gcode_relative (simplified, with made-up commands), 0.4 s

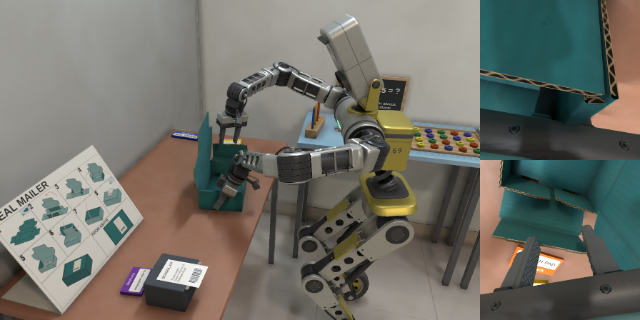R 518 -82 921, 18 -9 -98, 85 52 10, 50. L 532 165 784, 48 0 -88, 0 100 0, 9. Base. Camera 361 1294 1565, 7 -88 -47, -100 -8 0

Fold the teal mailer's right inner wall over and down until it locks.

T1 G91 G1 X3.2 Y-36.7 Z5.1 A-5.3 B-3.3 C15.8 S49.7
T2 G91 G1 X0.0 Y0.0 Z0.0 A0.0 B0.0 C0.0 S6.4
